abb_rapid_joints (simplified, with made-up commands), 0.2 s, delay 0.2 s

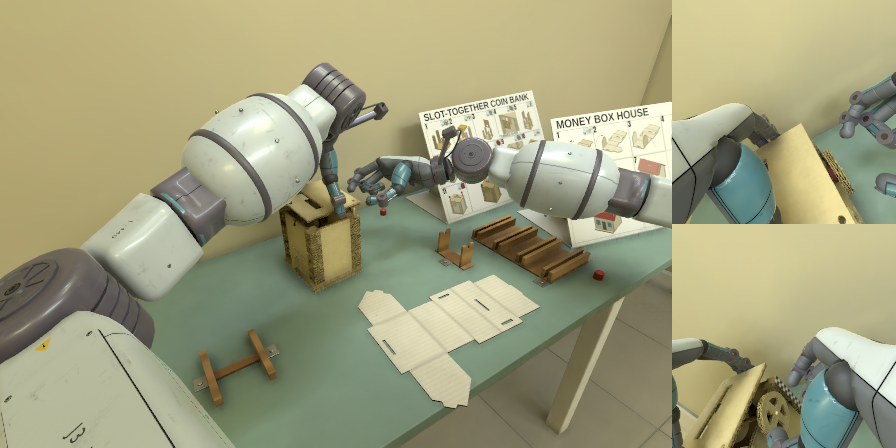R joints 102 44 -66 87 112 -30 34, 894 -47 148, -12 92 -38, 99 13 -1, 37, tips 22 19 142, 23 97 144, 9 55 93. L joints 118 29 -71 93 49 -92 69, 882 57 172, 0 -1 -100, -98 -21 0, 119, tips 21 26 145, 30 -137 149, 6 -137 151. Torso joints 279. Base. Camera 209 265 517, 81 -30 -51, -37 -93 -6
T_ROB_R: MoveAbsJ [101.6,43.8,-66.0,86.6,112.5,-30.2,33.8], v10, fine, tool0;
T_ROB_R: g_MoveTo 36.5;
T_ROB_R: Set_thumb [22.2,19.1,141.7];
T_ROB_R: Set_index [22.6,97.5,143.6];
T_ROB_R: Set_middle [8.6,54.6,92.7];
T_ROB_L: MoveAbsJ [118.4,29.2,-70.9,93.0,48.6,-92.5,68.5], v10, fine, tool0;
T_ROB_L: g_MoveTo 119.0;
T_ROB_L: Set_thumb [21.3,25.8,144.6];
T_ROB_L: Set_index [29.9,-137.1,148.8];
T_ROB_L: Set_middle [5.6,-136.6,150.9];
Set_torso [279.0];
Set_base [0.0,0.0,0.0];

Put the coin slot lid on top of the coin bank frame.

T_ROB_R: MoveAbsJ [101.6,43.8,-66.0,86.5,112.5,-30.2,33.8], v10, fine, tool0;
T_ROB_R: Set_thumb [21.4,18.9,141.3];
T_ROB_R: Set_index [22.4,97.5,143.5];
T_ROB_R: Set_middle [8.6,53.8,91.9];
T_ROB_L: MoveAbsJ [117.6,29.5,-71.4,93.1,48.0,-91.3,69.0], v30, fine, tool0;
T_ROB_L: Set_thumb [20.7,25.3,144.6];
T_ROB_L: Set_index [29.8,-134.7,149.6];
T_ROB_L: Set_middle [5.6,-135.2,151.5];
